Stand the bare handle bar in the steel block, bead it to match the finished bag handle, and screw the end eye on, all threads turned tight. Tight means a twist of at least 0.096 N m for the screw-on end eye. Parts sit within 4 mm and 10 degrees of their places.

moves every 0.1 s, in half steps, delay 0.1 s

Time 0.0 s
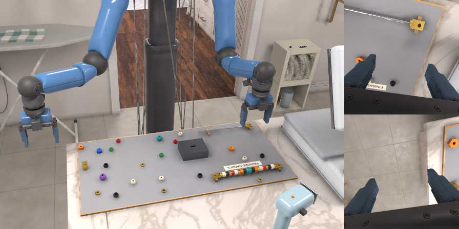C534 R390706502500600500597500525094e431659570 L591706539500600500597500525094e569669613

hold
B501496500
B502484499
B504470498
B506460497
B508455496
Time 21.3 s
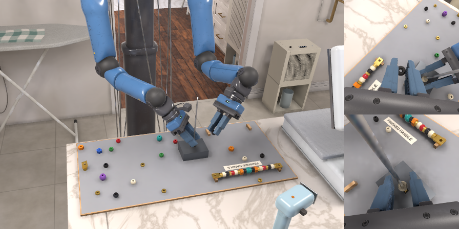C534 R532712515567571478469500405032e439672588 L543686501449571452432501573018e544668599

R500498502 L497414564502490502500
R490498505 L489414561502490502500
R476500507 L481416559500490500500
R455500510 L465428546500490500500
R437498509 L454444532500492502500
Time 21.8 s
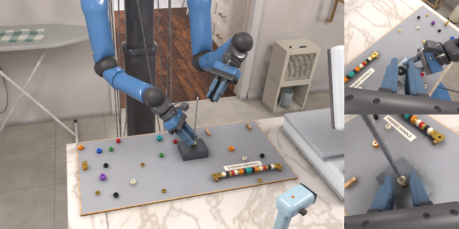C534 R528712516567571478469500405032e438672590 L541663518455571446424501565018e542671607

R425500488 L457466514500496502500
R418500466 L470486498502498500500
R415500449 L484498495502498500500
R415498437
R415498433500498500500
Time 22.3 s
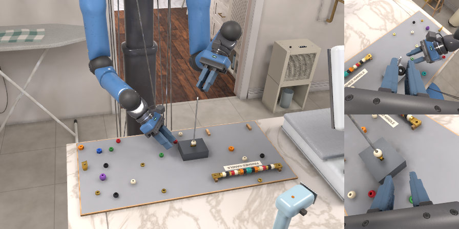C534 R505712508568570478469500405032e432673594 L532657521456571445422500562018e540671607

R417500433
R418500431 L500498500
R416500431500500502500
R416502429
R418502429500498502500
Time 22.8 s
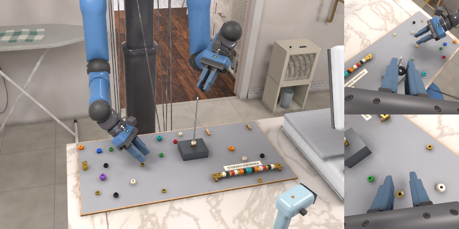C534 R482712489568570479470500405032e431671583 L533657520456571445422500562018e540671607

R420502430
R420504430
R418506431
R420508432
R429510438
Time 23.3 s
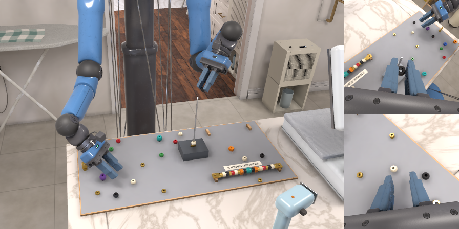C534 R459713470568570480471500404032e426665563 L533657520456571445422500562018e540671607

R443512449
R462514468
R479512485
R492506496
R498500498
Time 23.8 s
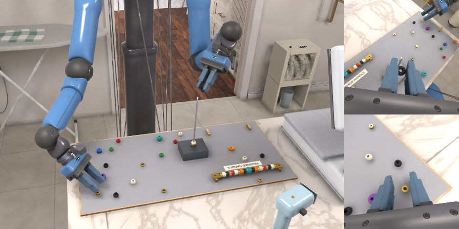C534 R447717460568570480471500404032e420656549 L533657520456571445422500562018e540671607

hold
hold
R500500500500498500500
hold
L498500500
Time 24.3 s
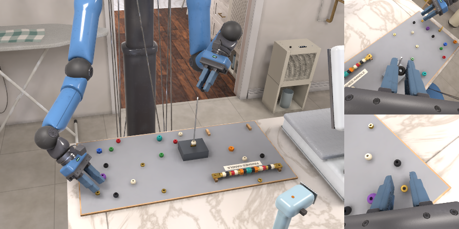C534 R447717459568571480472500404032e420656548 L533657520456571445422500562018e540671607

hold
hold
hold
R500510500 L496500494
R500520500 L491502487
R500526500 L485504481
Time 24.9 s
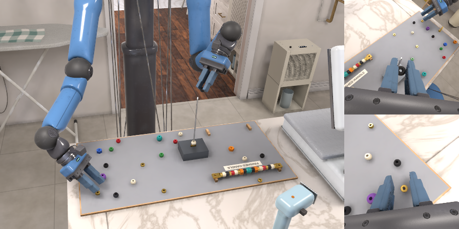C534 R447718460568571480472500404032e420655547 L532657520456571445422500562018e540671606

R500528500498500500478 L481504477
R500520500 L485506479
R500510502 L489510483
R500504502 L492518492
L498532498
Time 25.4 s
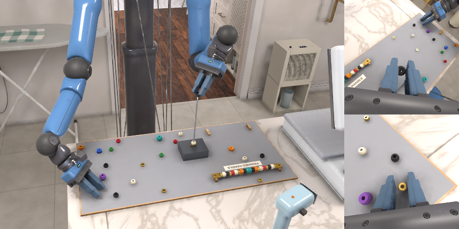C534 R448724460568570480472500404018e419654545 L528659514456571445422500562018e539670604

L500558502
L500582500
L500596500
R500498500 L500600502
R502488502 L500600502
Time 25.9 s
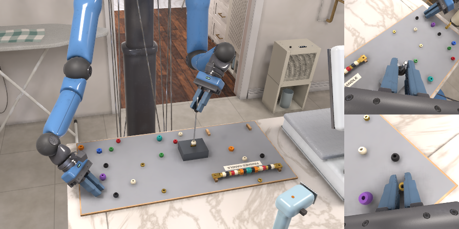C534 R448724460568570480472499404014e419654545 L528677514456571445422500562018e536672615

R508472506 L500600500
R523452519 L500594500
R538434532 L500584502498500500514
R554428545500502500500 L502560502
R563428552 L502536502
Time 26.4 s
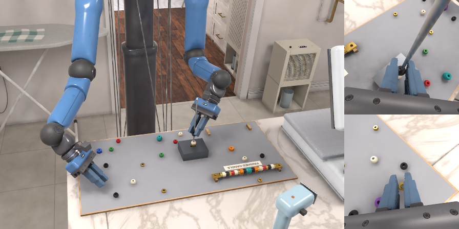C534 R452714464567571479471499404014e422660554 L527704514456571445422500562018e534673623

R567432554 L500516502
R569434554
R569436556 L500498500
R571438556
R573440556502500498500
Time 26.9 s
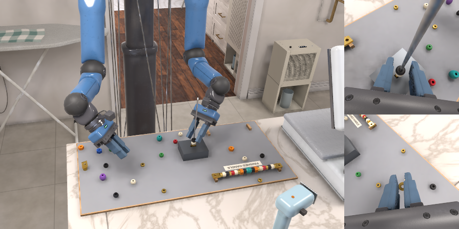C534 R470695478567571478470499405014e429668570 L528709514456571445422500562032e533673624

R573442558 L502498502
R573444558 L508500508
R575444556500500498500 L515500519
R575444556 L524498535500502500500
R575444556500500500500 L529498548500504500495
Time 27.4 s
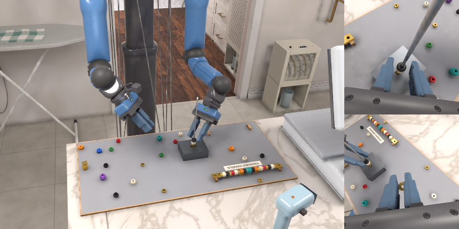C534 R490679494567571478470500405014e434670578 L529709516456571444422500562032e533673625

R575446556 L525500557500508500500
R577448556 L517502563500514500500
R579450554500502498500 L507504556500516500500
R579452550 L502506544500514500500
R572458540 L499508526500508500500
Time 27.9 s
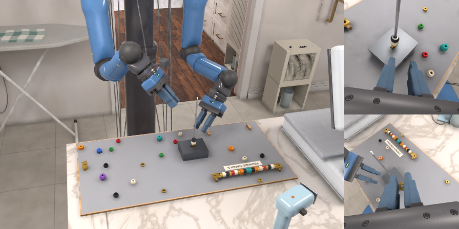C534 R512664510567571477468500405014e441670579 L535709531451570449428501569027e530673633

R561468529 L499508512502504500500
R541482516
R522492505 L500502500
R510496501
hold
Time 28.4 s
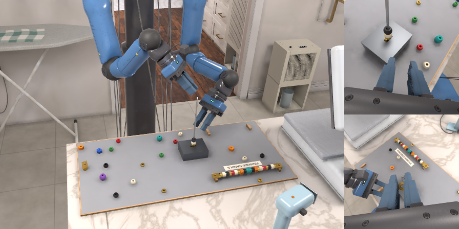C534 R526657517567571477468500405014e448668577 L535711535449571451431500572027e529673635

hold
R506502496
R516504493
R521508491
R520512493
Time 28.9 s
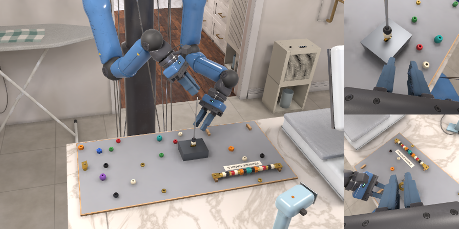C534 R528657516567570477468500405014e449667576 L535711535449571451431500572027e529673635

R512520497
R504532498
R500558500
R498582500
R498596502
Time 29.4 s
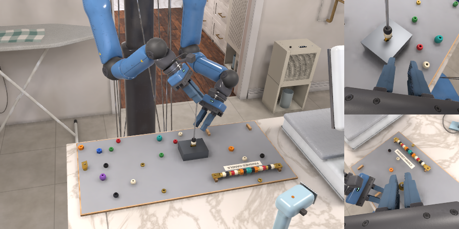C534 R531666515567571478468500405014e448668578 L535711535449571451431500572027e529673635

R500600500
R500602500
R498600502
R498588502
R498572500500500500516
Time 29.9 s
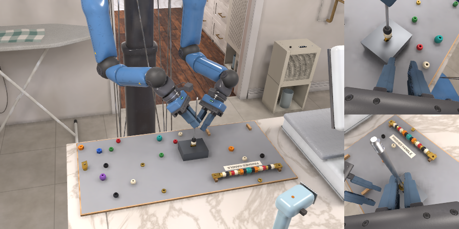C534 R531694515567570478468500405014e441671587 L535711535449571451431500572027e529673635

R500546500
R500522500
R500508502
hold
hold
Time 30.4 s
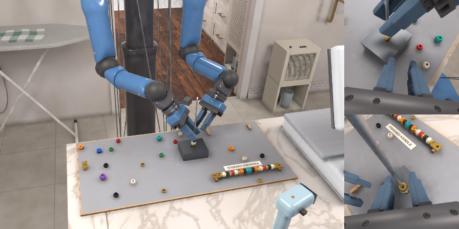C534 R531706515567570478468500405030e439672588 L535711535449571451431500572027e529673635

hold
hold
R498500500
R490500503
R476498507
R455498510
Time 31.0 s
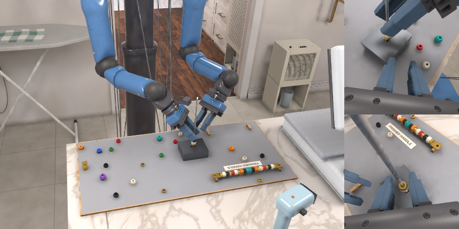C534 R530706515567571478468500405030e439672589 L535711535449571451431500572027e529673635

R439500509
R427504486
R420506460
R421508440500498502500
R426510428 L500500498
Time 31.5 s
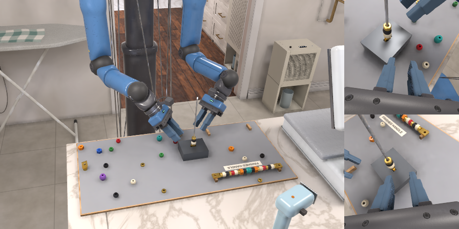C534 R513706513568570478468500405030e432673594 L535710535449571451431500572027e529673635

R426512422500498500500
R426512422500498500500
R428514422
R430514420500498502500
R432518422
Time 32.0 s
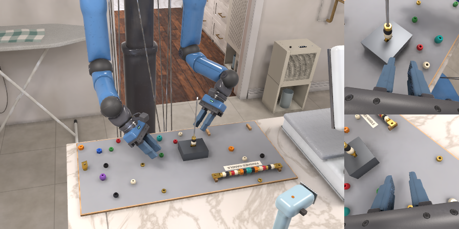C534 R492710491568570479470500404030e433671581 L535711535449571451431500572027e529673635

R438520427
R449524441
R464522458
R481516479
R494508494
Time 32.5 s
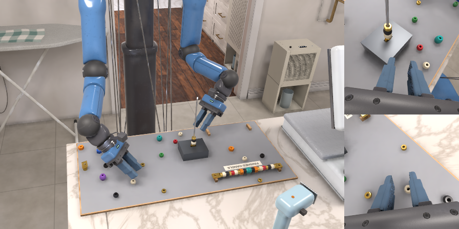C534 R477716473568571480472500404030e431666565 L535711535449571451431500572027e529673635

R500504500
R500500500500498500500
hold
hold
L488492497
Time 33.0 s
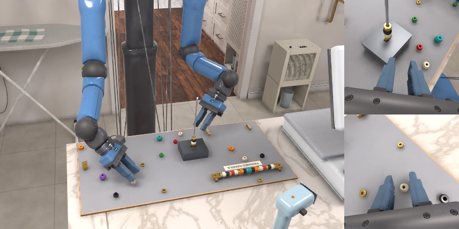C534 R476717473568571480472500404030e431665563 L535711535449571451431500572027e529673635

L472486494
L445496487
L419510480
L413522479
L423530484
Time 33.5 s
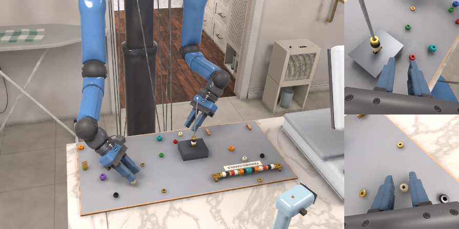C534 R476717473568571480472500404030e431665563 L523710532449571451431500572027e530673637

L449530489
L472524494
L490512499
L498504502
hold
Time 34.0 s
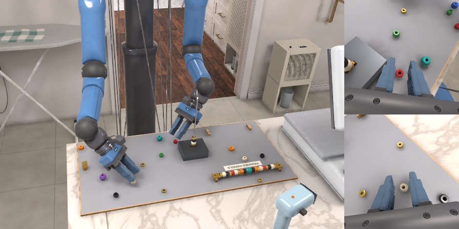C534 R476717472568571480472500404030e431665563 L511717529449571451431500572027e531673637

L500500500
hold
L498508500
L498520500
L500526500
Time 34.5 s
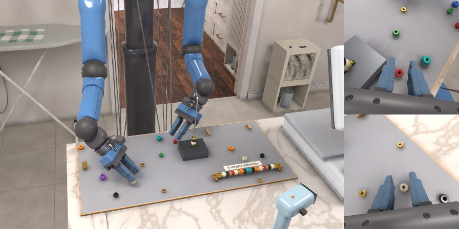C534 R476717472568571480472500404030e431665563 L510718529449571451431500572027e532673637

L500528500500500500486
L498520498
L498510500
L500504500
hold
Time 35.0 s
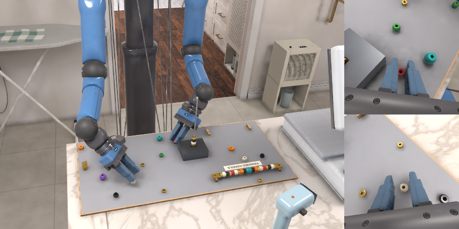C534 R476717472568571480472500404030e431665563 L510723529449571451431500572018e532673636

hold
L500502500500500500494
hold
L502500500
L502488500
L504472500500498498500
L512444501
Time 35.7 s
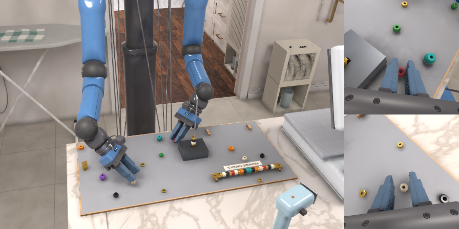C534 R476717472568571480472500404030e431665563 L511722529449571451431500572017e532673637

L520420503500496500500
L530408502500494500500
L536402500500494500500
L540400498500496502500
L542400496500496502500
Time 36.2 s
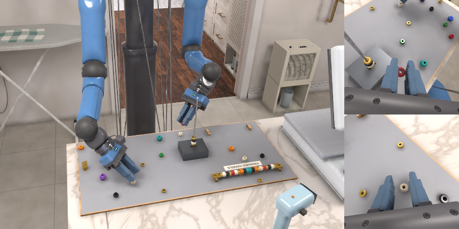C534 R476717473568571480472500404030e431665563 L518698529452571448427501569017e531673637

L542400492500494500500
L543400490502494500500
L541400486502494500500
L537402480500494500500
L524412469500496500500
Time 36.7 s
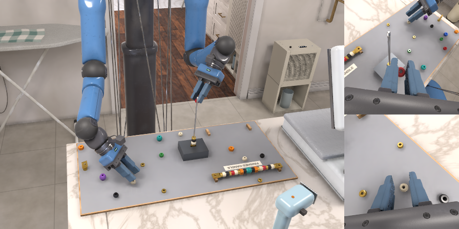C534 R476717473568571480472500404030e431665563 L530670527455571446423500564017e534673623

L510428460500496500500
L496454462
L488480471
L491494485
hold
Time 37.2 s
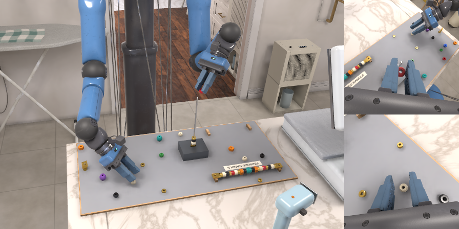C534 R476717472568571480472500404030e431665563 L531657518456571445422500563017e539671606

L500498502
hold
hold
hold
R500510500 L492502492
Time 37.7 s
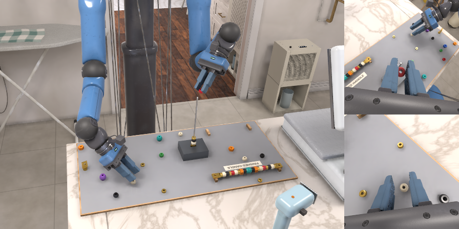C534 R476717473568571480472500404030e431665563 L531657518456571445422500563017e539671606

R502520500 L487504485
R502526500 L485506481
R500528500498502500482 L485512481
R500522500 L491522489
R500512502 L498534498
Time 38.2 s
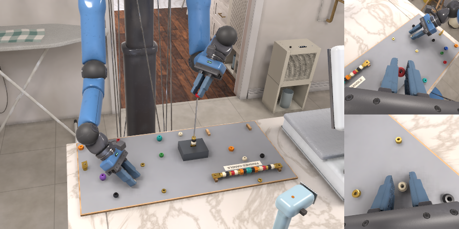C534 R476723472568571480471500404030e431665562 L527659513456571445422500563017e539670604

L500558500
L500582502
L500594502
R500500500 L500600500
L500602500
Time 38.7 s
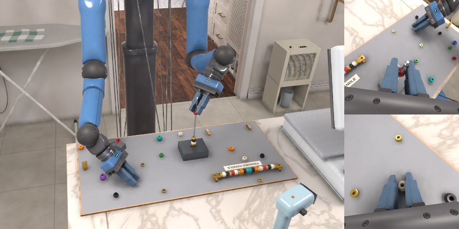C534 R476724473568571479471499404018e431665562 L527680513456571445422500563017e536672614

R500498500 L500598502
R502486502 L502582502
R506470506 L502562502500498498515
R515448517 L500536500
R526428529 L500516500
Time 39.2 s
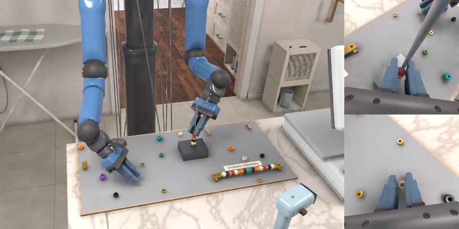C534 R477719473568571479471499404018e431665564 L527702513456571445422500562017e534673622

R538420540 L500504502
R545418549 L500500502
R549418553502502500500
R551420555
R553422555500500498500
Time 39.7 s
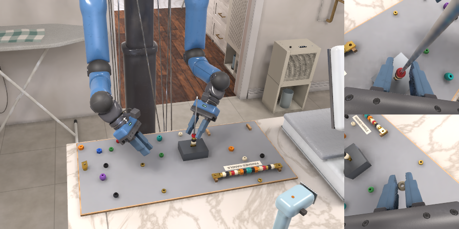C534 R489697486567571478470499405018e433669575 L527704513457571444422501562032e534673623

R555426555500500498500 L502500502
R557428555 L507500510
R559428557 L515498519
R561430557 L528498534
R561430557500500500500 L546502547
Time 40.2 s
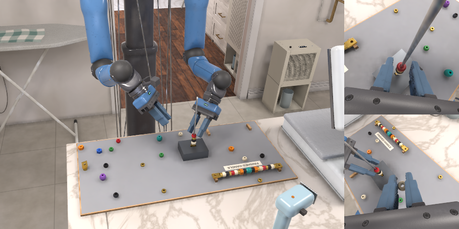C534 R504676501567571478469499405018e436670580 L530703516457571445422501562032e533673624

R563432555500502500500 L566506546500498502500
R565436552 L582512537500496500500
R562446541 L587520529500496500500
R554458531 L581524520502496500500
R539474516 L557524511
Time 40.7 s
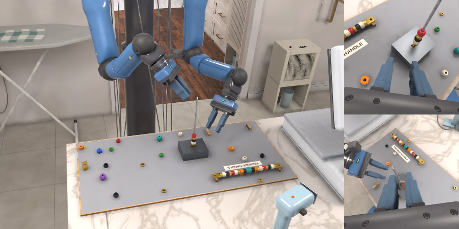C534 R522659515567571477468499405018e444669578 L550707527457570443420500560032e532673628

R524488505 L534522504500498498500
R510496501 L514514501
hold
hold
hold
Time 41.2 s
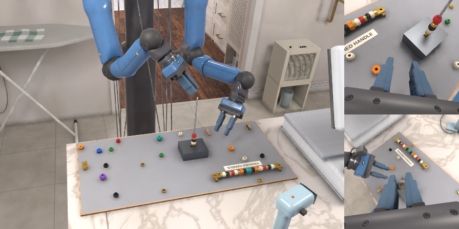C534 R526657517567571478469500405018e449667576 L556711528458571443419500559032e533673626

R508502498
R518504495
R522506493
R522512493
R512520495
